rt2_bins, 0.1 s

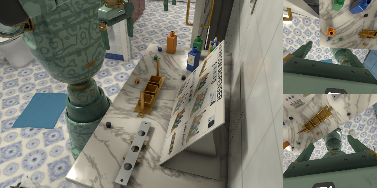R 411 -23 298, 0 0 -100, 0 -100 0, 110. L 311 453 265, 4 -5 -100, 22 -97 6, 110. Base. Camera 925 -487 638, -50 55 -66, 76 64 -4

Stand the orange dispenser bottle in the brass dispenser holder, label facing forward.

0 128 128 128 128 128 128 0 130 129 115 128 129 126 0 128 128 128
